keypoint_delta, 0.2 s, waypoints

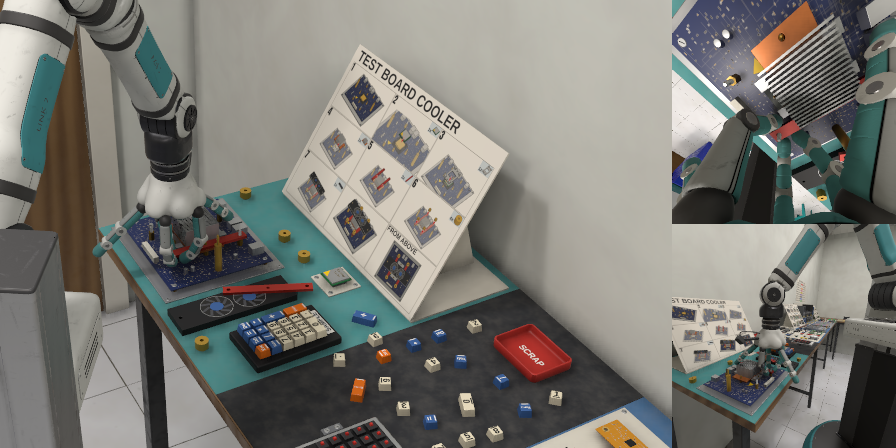R -219 1049 1472, 0 100 0, 51 0 -86, 19, tips 0 -17 147, 113 -37 129, 10 14 147, -10 14 147, -113 -37 129. Base. Camera 1085, 2 56 83, 100 -4 0

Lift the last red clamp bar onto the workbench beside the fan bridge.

R500500500509500485491500515t500505500i499500501m497496500r503496500l500500500 B500500500
